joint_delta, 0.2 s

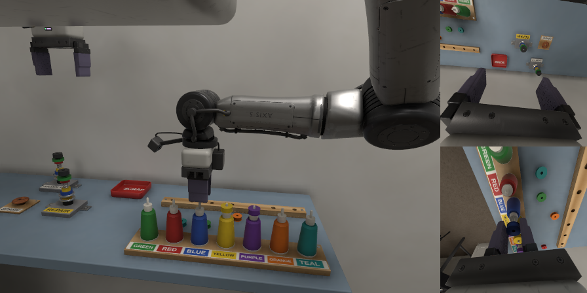R joints 46 26 -87 113 -133 90 -8, 337 -47 132, 0 0 -100, 100 8 0, 25. L joints 72 66 -74 127 -96 94 -121, 405 302 368, 0 0 -100, 0 100 0, 94. Torso joints 592. Base. Camera -161 -188 378, 94 19 -27, 20 -98 2

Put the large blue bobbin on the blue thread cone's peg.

R495499496489494491495494 B500500500
